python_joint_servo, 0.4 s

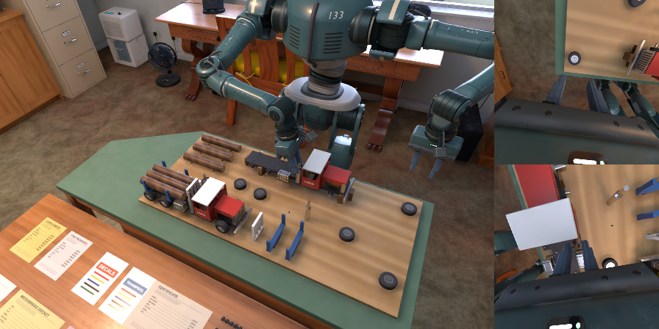R joints 71 10 -86 88 -105 75 -13, 425 82 120, -1 26 -96, 100 1 0, 21. L joints 91 89 -98 117 -93 84 22, 346 418 183, 0 0 -100, -10 -99 0, 40. Torso joints 502. Base. Camera 1116 342 845, -61 -39 -69, -49 87 -6
right.servo_j([1.244, 0.169, -1.509, 1.532, -1.828, 1.304, -0.232])
right.gripper.move(0.021)
left.servo_j([1.582, 1.562, -1.707, 2.040, -1.626, 1.460, 0.377])
left.gripper.move(0.040)
torso.move(0.502)
base.move(0.000, 0.000, 0.000)

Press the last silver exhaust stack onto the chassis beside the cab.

right.servo_j([1.302, 0.332, -1.449, 1.723, -1.768, 1.408, -0.214])
right.gripper.move(0.040)
left.servo_j([1.623, 1.226, -1.817, 1.958, -1.632, 1.382, 0.229])
left.gripper.move(0.033)
